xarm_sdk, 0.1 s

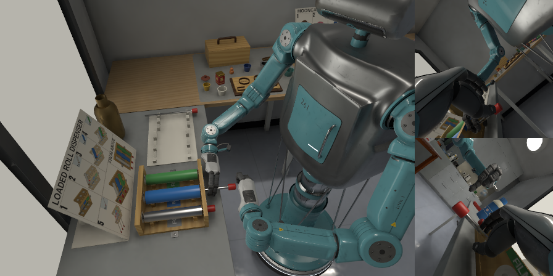R 459 -54 819, 33 49 -80, 19 80 57, 33, tips 15 23 124, 21 71 125, 5 71 125. L 374 26 887, -11 -61 -78, 20 76 -62, 38, tips 15 -21 125, 21 -73 125, 4 -73 125. Base. Camera 650 472 1660, -24 -66 -71, -93 37 -4
right.set_servo_cartesian([459.3, -53.6, 819.0, 144.7, 9.9, 159.6])
right.set_gripper_position(294)
right.move_thumb(14.7, 22.8, 123.7)
right.move_index(21.1, 70.9, 125.2)
right.move_middle(4.5, 71.2, 124.7)
left.set_servo_cartesian([373.9, 25.6, 887.3, -141.7, 1.9, 167.0])
left.set_gripper_position(333)
left.move_thumb(15.1, -20.7, 124.6)
left.move_index(20.6, -73.2, 125.0)
left.move_middle(3.9, -73.5, 125.5)
base.move(0.0, 0.0, 0.0)

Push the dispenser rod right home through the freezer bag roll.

right.set_servo_cartesian([444.1, -50.7, 820.5, 144.7, 9.9, 159.4])
right.set_gripper_position(296)
right.move_thumb(14.6, 22.6, 123.7)
right.move_index(21.6, 70.8, 125.2)
right.move_middle(4.6, 71.4, 124.7)
left.set_servo_cartesian([353.6, 67.0, 906.3, -141.4, 1.8, 166.9])
left.set_gripper_position(336)
left.move_thumb(15.3, -21.2, 124.6)
left.move_middle(4.0, -73.8, 125.4)
